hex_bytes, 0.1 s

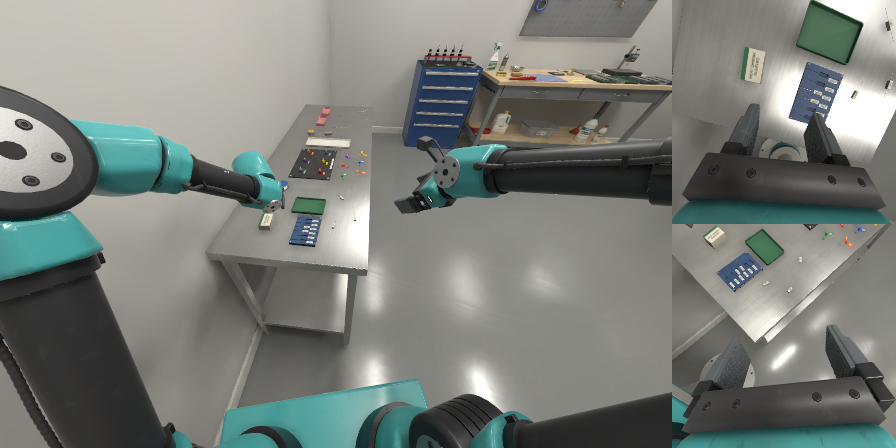R 199 349 463, -40 70 59, 67 -21 71, 94. L -210 471 576, -1 89 46, 100 0 2, 56. Camera 654, 0 70 71, 100 0 0

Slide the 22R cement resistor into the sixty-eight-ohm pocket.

80080080080080080000082A8B18EB7EA7F082C73C
